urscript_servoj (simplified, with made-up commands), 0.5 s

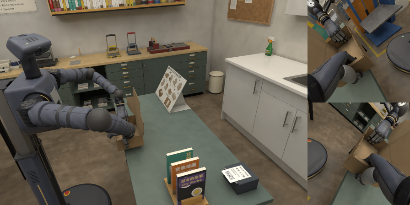R joints 95 37 -135 100 -44 21 110, 449 -111 854, -1 0 -100, 0 100 0, 4, tips 15 40 123, 21 59 125, 5 59 124, -12 59 121, -27 58 109. L joints 69 48 -97 100 102 -45 -55, 447 132 855, 0 3 -100, 6 100 3, 4, tips 16 -36 124, 22 -54 125, 4 -54 125, -12 -54 120, -27 -53 109. Torso joints 747. Base. Camera 390 -1094 1664, 22 86 -47, 96 -27 -6
right: servoj([1.6555, 0.6411, -2.3536, 1.7444, -0.7644, 0.3724, 1.9219])
right: rq_move(245)
right: set_thumb([0.015, 0.040, 0.123])
right: set_index([0.021, 0.059, 0.125])
right: set_middle([0.005, 0.059, 0.124])
right: set_ring([-0.012, 0.059, 0.121])
right: set_little([-0.027, 0.058, 0.109])
left: servoj([1.2125, 0.8436, -1.7004, 1.7395, 1.7853, -0.7905, -0.9538])
left: rq_move(246)
left: set_thumb([0.016, -0.036, 0.124])
left: set_index([0.022, -0.054, 0.125])
left: set_middle([0.004, -0.054, 0.125])
left: set_ring([-0.012, -0.054, 0.120])
left: set_little([-0.027, -0.053, 0.109])
set_torso([0.747])
set_base([0.000, 0.000, 0.0000])

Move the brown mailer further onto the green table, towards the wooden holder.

right: servoj([1.6374, 0.6405, -2.3389, 1.7170, -0.7565, 0.3898, 1.9093])
right: rq_move(253)
right: set_thumb([0.017, 0.064, 0.112])
right: set_index([0.020, 0.047, 0.121])
right: set_middle([0.005, 0.050, 0.119])
right: set_ring([-0.012, 0.054, 0.119])
right: set_little([-0.027, 0.057, 0.109])
left: servoj([1.2077, 0.8311, -1.6971, 1.7117, 1.7988, -0.7981, -0.9676])
left: rq_move(255)
left: set_thumb([0.019, -0.065, 0.111])
left: set_index([0.020, -0.040, 0.118])
left: set_middle([0.005, -0.047, 0.121])
left: set_ring([-0.012, -0.051, 0.119])
left: set_little([-0.027, -0.051, 0.109])
set_base([0.021, 0.000, -0.0325])
